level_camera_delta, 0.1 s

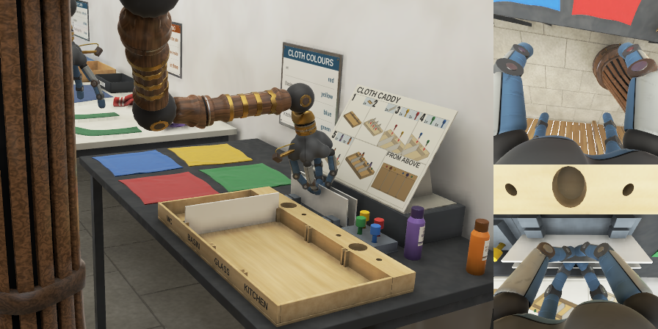R 229 614 1840, 26 96 13, 26 -20 95, 6, tips 0 -13 177, 12 -3 177, -1 13 176, -12 1 176. L -531 412 1982, 0 100 0, 99 0 -14, 195, tips 0 110 179, 110 0 179, 0 -110 179, -110 0 179. Base. Camera 1521, 1 29 96, 100 -3 0

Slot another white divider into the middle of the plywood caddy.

R501495502496499506494t499516490i478510485m503477484r523492484 L500500500 B500500500
